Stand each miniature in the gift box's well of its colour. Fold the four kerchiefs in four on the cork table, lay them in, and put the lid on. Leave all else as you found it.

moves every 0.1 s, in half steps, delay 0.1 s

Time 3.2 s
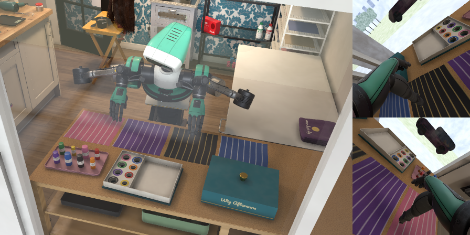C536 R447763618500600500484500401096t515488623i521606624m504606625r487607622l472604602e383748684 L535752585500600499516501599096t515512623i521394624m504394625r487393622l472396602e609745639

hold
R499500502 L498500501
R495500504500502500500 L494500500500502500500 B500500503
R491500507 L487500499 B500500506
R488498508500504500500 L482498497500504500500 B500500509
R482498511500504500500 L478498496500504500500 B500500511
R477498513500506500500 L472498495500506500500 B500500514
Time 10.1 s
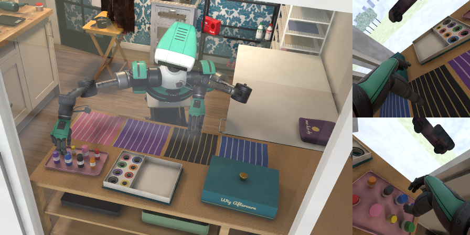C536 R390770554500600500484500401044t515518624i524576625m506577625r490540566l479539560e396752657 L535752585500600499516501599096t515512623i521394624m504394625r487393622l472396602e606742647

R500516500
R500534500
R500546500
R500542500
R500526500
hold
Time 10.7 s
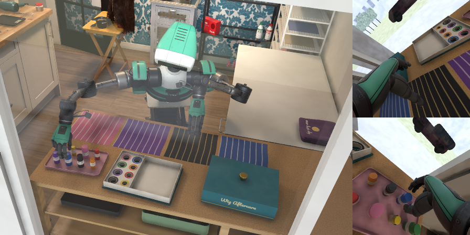C536 R390778554500600500484500401044t515518624i524576625m506577625r490540566l479539560e395753659 L535752585500600499516501599096t515512623i521394624m504394625r487393622l472396602e606742647

hold
hold
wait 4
Rt500505500i500495500m500495500
R500498500
Rm500495500
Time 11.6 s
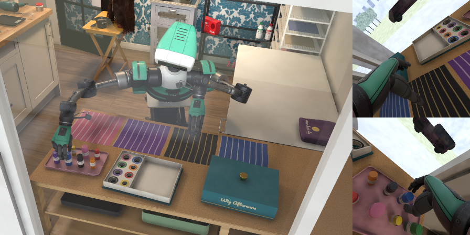C536 R390779554500600500484500401039t515520624i524574625m506574625r490540566l479539560e394754659 L535752585500600499516501599096t515512623i521394624m504394625r487393622l472396602e606742647

Rt500503500i500496500m500495500
Rt500503500i500496500m500495500
Rt500503500i500496500m500495500
Rt500504500i500496500m500495500
Rt500504500i500496500m500495500
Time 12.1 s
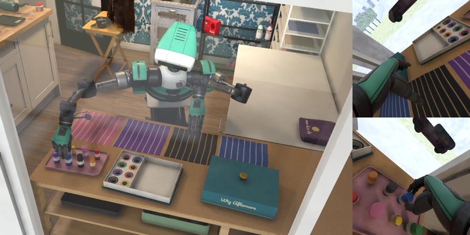C536 R390779553500600500484500401027t515525624i524567625m506566625r490540566l479539560e394754659 L535752585500600499516501599096t515512623i521394624m504394625r487393622l472396602e606742647

Rt500504500i500496500m500495500
Rt499500500i499500500m500499500
Rt500506499i499498500m500498499r500500499l500500499
Rt501512497i499496499m500496498r500500497l500500497
Rt501515496i500494498m499494497
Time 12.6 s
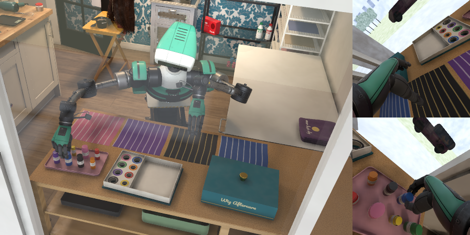C536 R390779553500600500484500401022t515527624i523565626m506563626r490540566l479539559e394754659 L535752585500600499516501599096t515512623i521394624m504394625r487393622l472396602e606742647

Rt501513496i499493498r500500497l501500497
Rt501514496i499492498m500492497r500500497l501501498
Rr500500497l501501498
Rr500500497l500500498
Rr500500497l500500498
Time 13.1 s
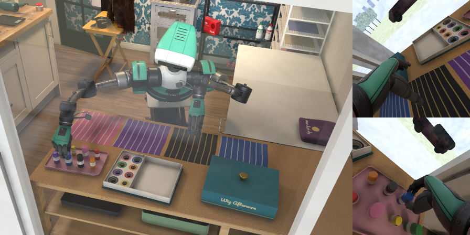C536 R390779553500600500484500401020t515529624i524565625m507563625r490540561l479540555e394754659 L535752585500600499516501599096t515512623i521394624m504394625r487393622l472396602e606742647

hold
R501494502i499492498r500501498l500501498
R501478502
R500454500
R500428500r500501499l500501499
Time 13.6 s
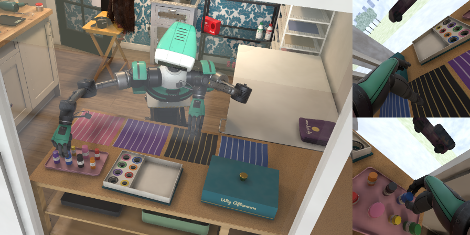C536 R390776554500600500484500401020t515528624i524565625m507562625r490541558l479541552e395753659 L535752585500600499516501599096t515512623i521394624m504394625r487393622l472396602e606742647

R504412501
R519412503
R540426503r499501499
R568454504
R588480505e503496497
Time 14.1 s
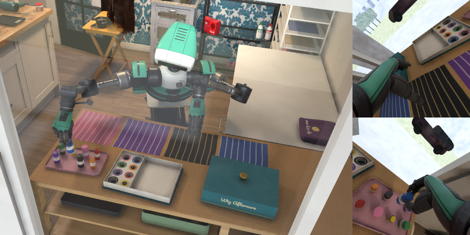C536 R395757554500600500484500401020t515528624i524565625m507562625r490542557l478542551e398749653 L535752585500600499516501599096t515512623i521394624m504394625r487393622l472396602e606742647

R597498506500500500500e500498500
R598500508
R598500508
R600500508
R600498508
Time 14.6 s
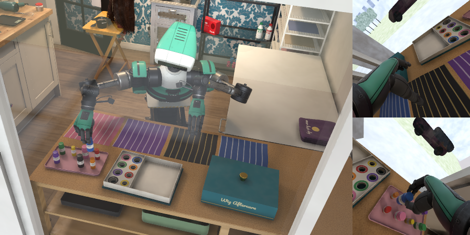C536 R419756556500600500484500401020t515528624i524565625m507562625r490542556l478542551e399749652 L535752585500600499516501599096t515512623i521394624m504394625r487393622l472396602e606742647

R600498508
R600498508
R599500506e525494472
R597500506
R598498508
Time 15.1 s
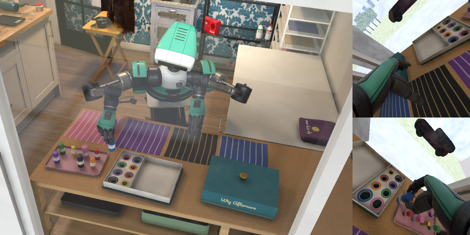C536 R443756557500600500484500401020t515528624i524565625m507562625r490542556l478542551e405749645 L535752585500600499516501599096t515512623i521394624m504394625r487393622l472396602e606742647

R598500508
R597502506
R589516506
R574536506e525506478
R545556504
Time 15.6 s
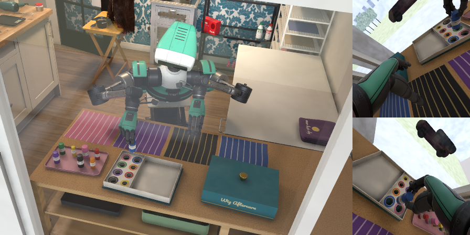C536 R467759559499600500484500401020t515528624i524565625m507562625r490542556l478542551e414748636 L535752585500600499516501599096t515512623i521394624m504394625r487393622l472396602e607742648

R517564502499498498500
R502556501
R499542502
R501520502t502513497r500501499
hold
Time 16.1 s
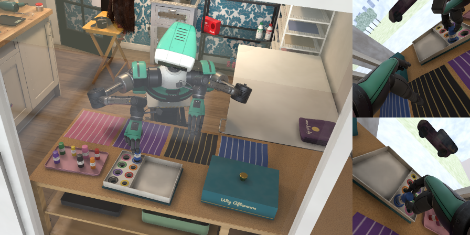C536 R471772559500600500484500401020t515528624i524565625m507562625r490542556l478542551e413753636 L535752585500600499516501599096t515512623i521394624m504394625r487393622l472396602e606742647

R500500500
hold
hold
R498498501t501514496m499494498
R496500499
R498506499
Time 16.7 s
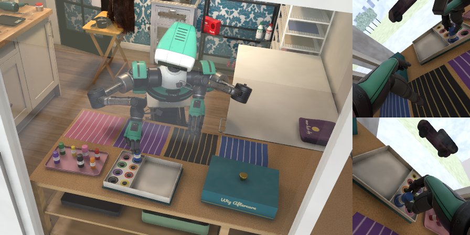C536 R471772559500600500484500401020t516528624i524565625m506562625r490543556l478542551e413754637 L535752585500600499516501599096t515512623i521394624m504394625r487393622l472396602e606742647

R498512501
R501514502
R501514502
R501516502
R500516500
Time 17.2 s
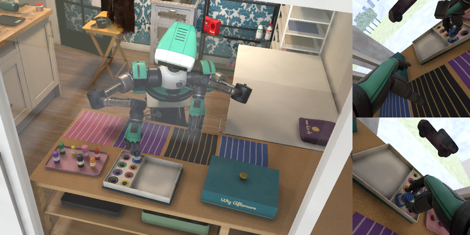C536 R471775559500600500485500401020t516528624i524565626m506562625r490543556l478542551e413755637 L535752585500600499516501599096t515512623i521394624m504394625r487393622l472396602e606742647

R500514500
R500508500
hold
hold
Rt500507499i499496499m500497499
Rt500501500i500499500m500499500
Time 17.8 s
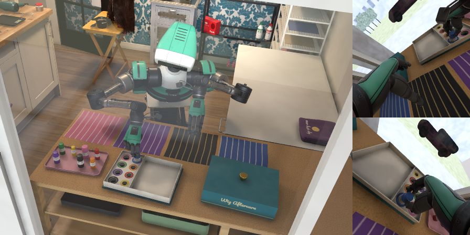C536 R471778559500600500484500401020t516528624i524565626m506562625r490543556l478542551e412756638 L535752585500600499516501599096t515512623i521394624m504394625r487393622l472396602e606742647

Rt500499500i500501500m500501500
Rt500499500i500502500m500502500
Rt500498500i500503500m500503500
Rt500498500i500503500m500503500
Rt500492500i500507500m500510500r500499504l500498502
Rt500494500l501498503
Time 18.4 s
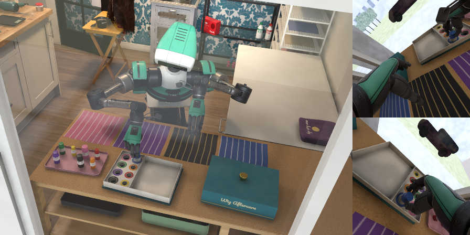C536 R470778559500600500484500401028t516525625i524569626m506566625r490543556l478542551e412756638 L535752585500600499516501599096t515512623i521394624m504394625r487393622l472396602e606742647

Rr500497504l501498506
Rr500499505
Rr500499505
Rr500500504l500500502
Rl500500502
